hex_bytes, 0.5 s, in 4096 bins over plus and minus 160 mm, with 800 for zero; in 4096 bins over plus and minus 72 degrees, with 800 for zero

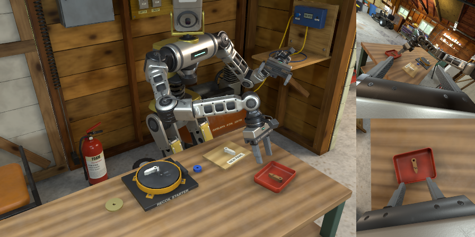R 282 669 908, 26 93 -25, -69 0 -72, 54. L 390 509 1264, -45 7 -89, -85 -32 41, 110. Base. Camera 745, -2 49 87, 100 4 0

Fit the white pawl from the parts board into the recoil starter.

2F177D61180664F7E0814800800800800800800000800800800
